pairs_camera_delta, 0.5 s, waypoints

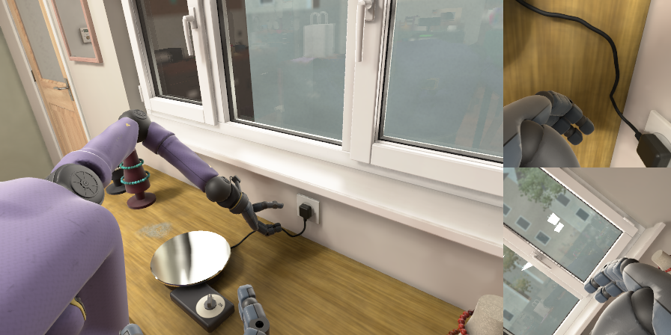R -52 136 288, -29 -47 83, 96 -16 24, 83, tips 17 -11 104, 26 92 107, 7 92 107. L 77 147 966, 100 2 8, 5 -92 -38, 57, tips 16 -3 105, 26 -76 107, 7 -76 107. Camera 697, -8 -90 -43

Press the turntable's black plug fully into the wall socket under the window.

R: position x=+0 y=+0 z=+0 rotation rx=+0.0 ry=+0.1 rz=-0.1 | L: position x=-13 y=+0 z=-13 rotation rx=-1.6 ry=-0.5 rz=+1.0 thumb thumb_x=+0 thumb_y=+0 thumb_z=+0 index index_x=+0 index_y=-1 index_z=+0 middle middle_x=+0 middle_y=+0 middle_z=+0
